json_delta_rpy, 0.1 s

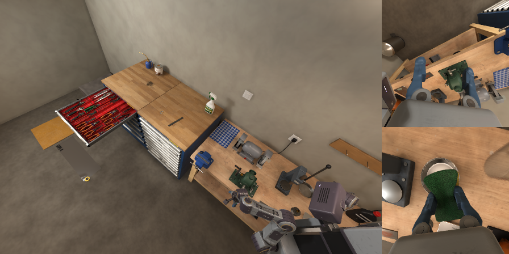R 288 -562 1057, 36 -11 -93, -30 -95 0, 30. L 298 338 1230, 3 -3 -100, 100 1 3, 72. Base. Camera 152 778 2342, 56 -17 -81, -13 -98 12

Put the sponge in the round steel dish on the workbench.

{"right": {"position": {"x": 9.7, "y": 2.9, "z": -16.8}, "rotation": {"roll": 0.2, "pitch": 0.4, "yaw": 0.2}, "grip": 0.37}}
